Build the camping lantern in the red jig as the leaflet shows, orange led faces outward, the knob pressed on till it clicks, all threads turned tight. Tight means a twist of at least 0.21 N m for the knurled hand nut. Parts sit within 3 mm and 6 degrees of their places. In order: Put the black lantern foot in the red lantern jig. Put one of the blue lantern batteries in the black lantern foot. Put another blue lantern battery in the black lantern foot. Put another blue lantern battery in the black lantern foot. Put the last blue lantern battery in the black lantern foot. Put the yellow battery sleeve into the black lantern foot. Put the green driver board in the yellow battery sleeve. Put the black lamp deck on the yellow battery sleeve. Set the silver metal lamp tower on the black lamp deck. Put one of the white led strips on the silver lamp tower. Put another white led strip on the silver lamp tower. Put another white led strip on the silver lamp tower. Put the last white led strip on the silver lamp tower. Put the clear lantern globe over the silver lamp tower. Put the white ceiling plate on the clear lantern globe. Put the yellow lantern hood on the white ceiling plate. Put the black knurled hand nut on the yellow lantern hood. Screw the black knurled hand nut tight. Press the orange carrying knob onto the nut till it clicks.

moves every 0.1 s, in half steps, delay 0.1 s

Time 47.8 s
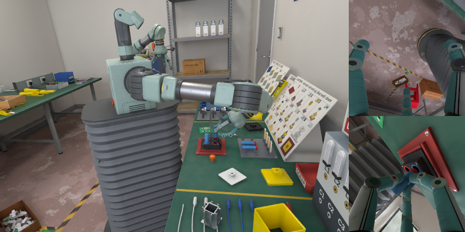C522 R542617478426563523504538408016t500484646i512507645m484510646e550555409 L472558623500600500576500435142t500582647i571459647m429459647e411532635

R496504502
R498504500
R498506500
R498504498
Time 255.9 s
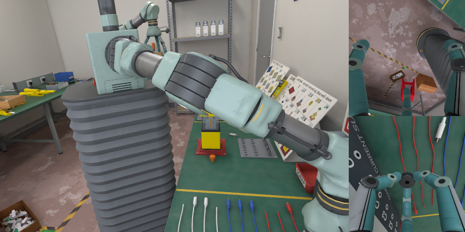C522 R566616326500600500434500575026t500480646i518511646m482510646e505524340 L467528599500600500576500435142t500582647i571459647m429459647e406503611

R458402574500408500500
R459412584502408500500
R460418590502408502500
R462424596502408502500
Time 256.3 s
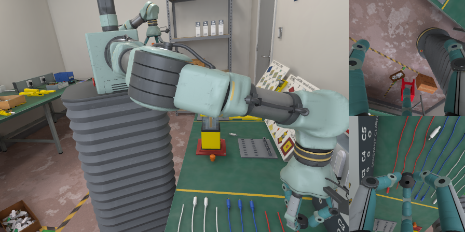C522 R559599337500600500405501531026t500480646i518511646m482510646e491520334 L466528599500600500576500435142t500582647i571459647m429459647e406503611

R461430598500408502500
R463434603500408500500e488498499
R463440607500406500500e498500502
R466444609502406500500e512500505
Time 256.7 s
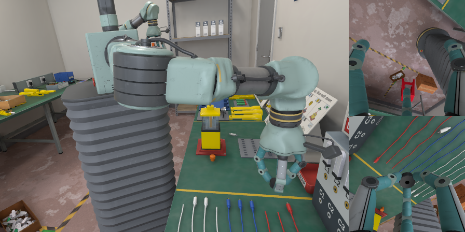C522 R553587354500600499402500478026t500480646i518511646m482510646e486518332 L467528599500600500576500435142t500582647i571459647m429459647e406503611

R466448611502408502500e523498507
R468450613502408502500
R468454613500408502500
R470458615500408500500
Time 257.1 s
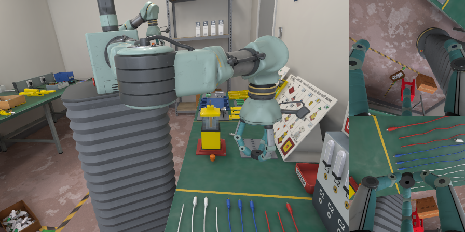C522 R547579372500600500427500431026t500480646i518511646m482510646e489518333 L466528599500600500576500435142t500582647i571459647m429459647e406503611

R470460615502408500500
R471464618502408500500
R471466618502408502500
R473468618500408500500
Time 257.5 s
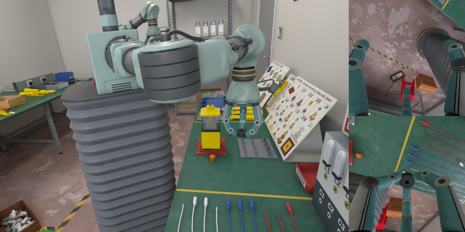C522 R542572391500600500473500404026t500480646i518511646m482510646e498517337 L466528599500600500576500435142t500582647i571459647m429459647e406503611

R474470616500408500500e596482559 Le504500500
R476472616502408500500e597478567
R478476616502408502500e600476577
R480478616502408502500e601476589
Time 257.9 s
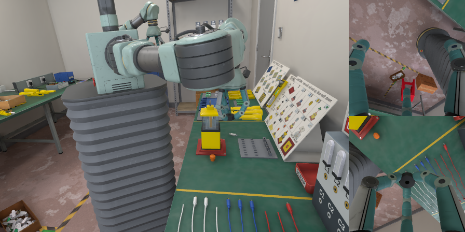C522 R538567411501600499526499403026t500480646i518511646m482510646e513515346 L467529599500600500576500435142t500582647i571459647m429459647e406503611

R480482615500408500500e598476597
R482484613500408500500
R484486611502408500500
R486488609502408500500
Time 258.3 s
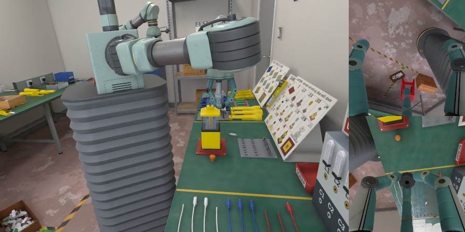C522 R535564430500600499572499430026t500480646i518511646m482510646e530511361 L466529599500600500576500435142t500582647i571459647m429459647e406503611

R487490607502408500500
R491494604502408500500
R493498600500408500500t500506498i492497497m507495497
R496502596500408500500
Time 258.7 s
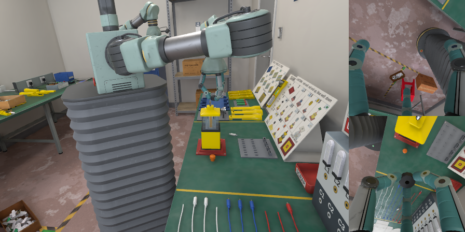C522 R533563449500600500597500477026t500480646i518511646m482510646e542507379 L466529599500600500576500435142t500582647i571459647m429459647e406503611

R500504591502408500500
R505508583502408500500
R510512573502410500500
R516518560502412500500
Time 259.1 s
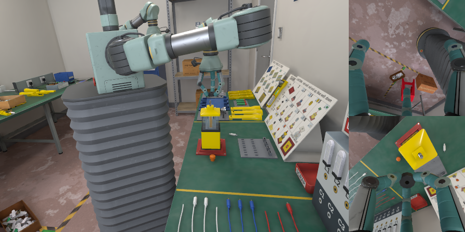C522 R533564465500600500596500529026t500480646i518511646m481510646e547504396 L466529599500600500576500435142t500582647i571459647m429459647e406503611

R521524547502420500500
R521530528502438500500
R515532514500458498500i493495497
R508524503500478498500
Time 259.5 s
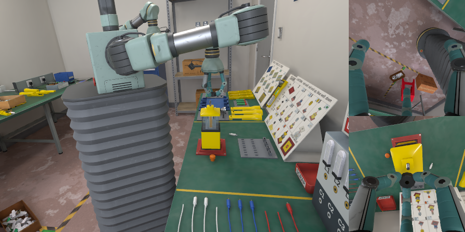C522 R536568474499600500572500569026t500480646i518511646m481510646e549503405 L466529599500600500576500435142t500582647i571459647m429459647e406503611

hold
hold
Rm509496497
hold
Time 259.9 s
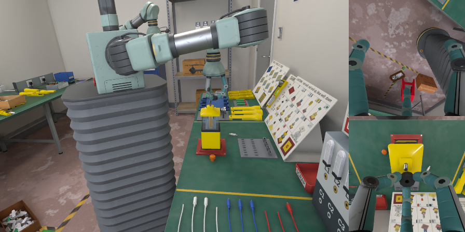C522 R537571475500600500565500576026t500480647i518511646m481510646e550505406 L466529599500600500576500435142t500582647i571459647m429459647e406503611

hold
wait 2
R498498496
R499498494
hold
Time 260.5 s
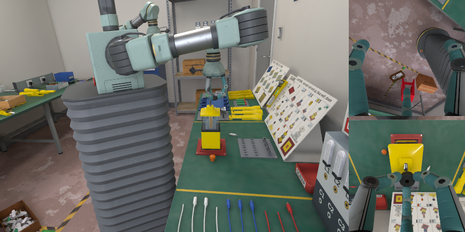C522 R537571475500600500565500576026t500480647i518511646m482510647e550505406 L466529599500600500576500435142t500582647i571459647m429459647e406503611

hold
hold
R484498500
R472500501
R470504501
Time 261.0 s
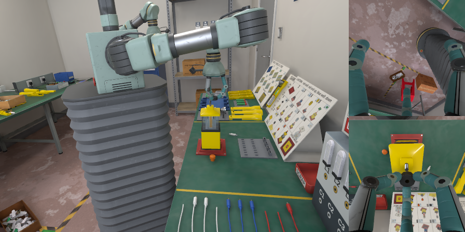C522 R537571475500600500565500576026t500480647i518511646m482510647e550505406 L466529599500600500576500435142t500582647i571459647m429459647e406503611

R480510500
R492512499
R496514498
hold
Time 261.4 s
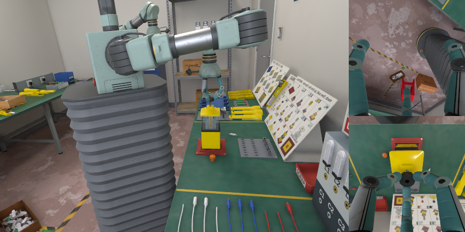C522 R533573475500600500565500576026t500480647i518511646m482510647e550506407 L466529599500600500576500435142t500582647i571459647m429459647e406503611

hold
hold
hold
R500508498
R500518496i493494497m508497496
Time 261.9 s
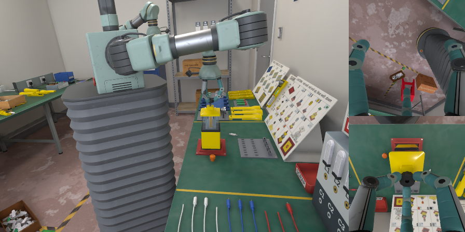C522 R533574475500600500565500576026t500480647i518511646m482510647e550507407 L466529599500600500576500435142t500582647i571459647m429459647e406503611

R500522496
R500518496
R498510498t500505498i493496497m506497497
Rt500504498i494498497m504497498
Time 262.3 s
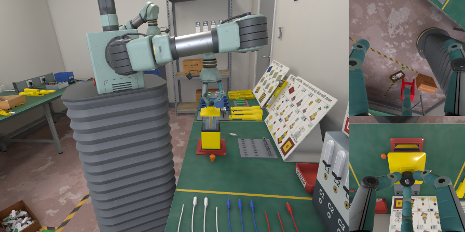C522 R533577475500600500565500576026t500480647i520510647m483511646e550509407 L466529599500600500576500435142t500582647i571459647m429459647e406503611

Rt500505498i493498497
Rt500506498i492497497m506496498
Rt500507498i491496497m507496497
hold
R498498498
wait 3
R498498498
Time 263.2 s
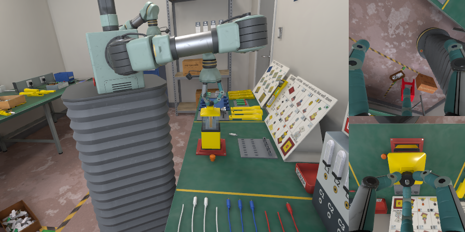C522 R533577475500600500565500576026t500480647i519510646m482511646e550509408 L466529599500600500576500435142t500582647i571459647m429459647e406503611

hold
Ri491497496m506495497
hold
R498498498500508500500
R500502498500536500500t500506497i492497497m506496497
R500504496500570500500
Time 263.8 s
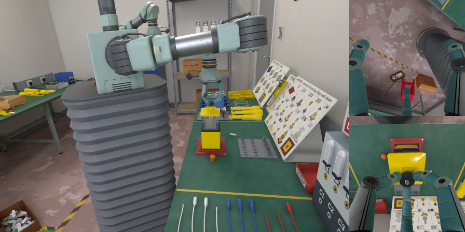C522 R533577475500600500567500575026t500480647i519511646m482510646e550509408 L466529599500600500576500435142t500582647i571459647m429459647e406503611

R500504496500604500500
R500502496502626500500t500507497i491496497m507495497
R500502496500638500500t500508497i490495496m508494496
R500502496500644500500t500509497i489495496m509494496e504544498
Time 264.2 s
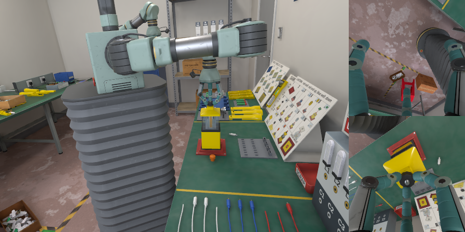C522 R533578475500600500596500527026t500480646i519511646m482510646e551512407 L466529599500600500576500435142t500582647i571459647m429459647e406503611

R500502498500644500500
R500502498500644498500
R500502496500644498500e500548500
R500502496500644498500
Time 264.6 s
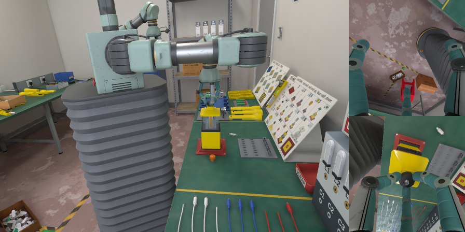C522 R533578475500600500585500448025t500480646i518510646m482510646e551519407 L466529599500600500576500435142t500582647i571459647m429459647e406503611

R500502496500646500500
R500502496500646500500
R500502496500646500500e495550506
R498502496500644500500
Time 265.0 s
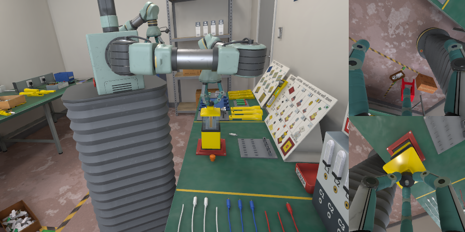C522 R533578475500600500519500402025t500480646i518511646m481509646e551526407 L466529599500600500576500435142t500582647i571459647m429459647e406503611

R498502496500644500500
R498502496500644500500
R498502496500644500500e498522504
R498502496500644500500i491494495m511495495e500506502
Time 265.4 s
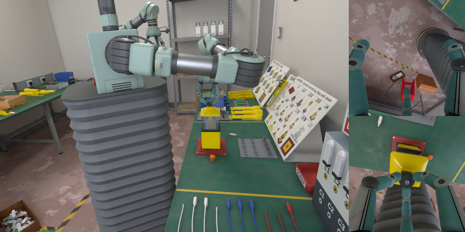C522 R533578475500600500450500413025t500480646i517511646m481510646e550534408 L466529599500600500576500435142t500582647i571459647m429459647e406503611

R498502496500646500500e500500502
R498502496500646500500e500504502
R498502496500646500500e500504502
R498502496500644500500e500504502
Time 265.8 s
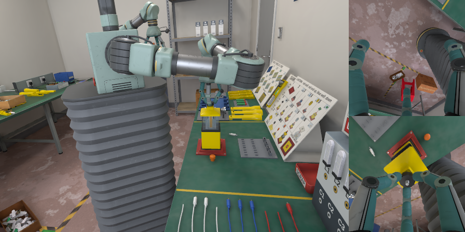C522 R533578475500600500401500488025t500480646i518511646m482510646e549535409 L466528599500600500576500435142t500582647i571459647m429459647e406503611

R498502496500644500500e500502502
R498502496500644502500e500500500
R498502496500644502500e500502498
R498502496500642500500e500506502
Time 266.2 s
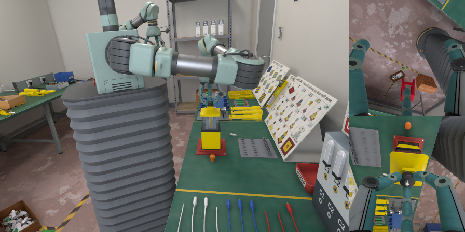C522 R533578475500600500424500565025t500480646i519511646m482511646e549535409 L466528599500600500576500435142t500582647i571459647m429459647e406503611

R498502496500630500500m509493496
R498502498500608500500
R498502498500570500500
R498502498500536500500
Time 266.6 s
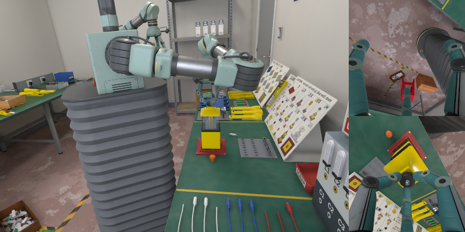C522 R533578475500600500485500599025t500480646i519511646m482510646e549536409 L466529599500600500576500435142t500582647i571459647m429459647e406503611

hold
hold
hold
R498498498
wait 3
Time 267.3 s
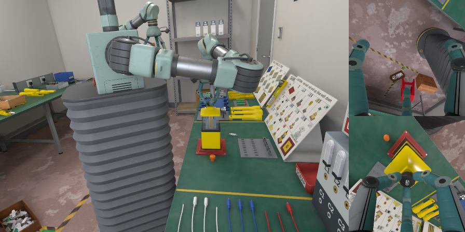C522 R533578475500600500494500600025t500480646i519511646m482510646e549538410 L466529599500600500576500435142t500582647i571459647m429459647e406503611

R498498498
hold
Ri489495496
hold
Ri490496496m508494496
Rt500504498i496498498m504497498
Rt500499500i501500500m500501500
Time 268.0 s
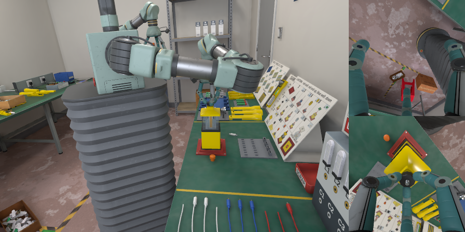C522 R533578475500600500494500600025t500480646i518511646m482510646e549537410 L466529599500600500576500435142t500582647i571459647m429459647e406503611

Rt500498500i502500500m499501500
Rt500497500i502501500m498501500
Ri502501500m498501500
hold
R498498496500476500500t500498500i500501500
R498498496500442500500
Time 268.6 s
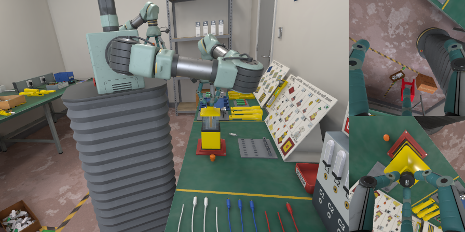C522 R533578475500600500494500600032t500476647i522512646m479512646e549538410 L466529599500600500576500435142t500582647i571459647m429459647e406503611

R500498496500400500500
R500498498500372500500
R500498498500356500500
R498498498500350500500i501500500
